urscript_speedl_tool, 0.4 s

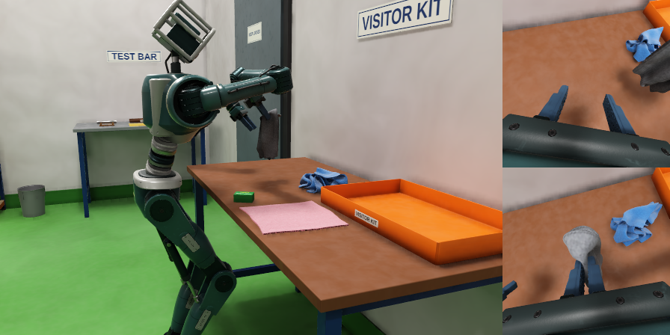R 65 146 1811, 55 81 20, 34 0 -94, 8. L 2 216 2026, 65 74 -16, -24 0 -97, 59. Base. Camera 434, 0 20 98, 100 1 0

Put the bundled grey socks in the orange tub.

speedl(in_tool([0.000, 0.000, 0.000, 0.00, 0.00, 0.00]), a=5) # right
rq_move(243) # right
speedl(in_tool([0.000, 0.000, 0.000, 0.00, 0.00, 0.00]), a=5) # left
rq_move(119) # left
set_base([0.000, -0.159, -0.004])
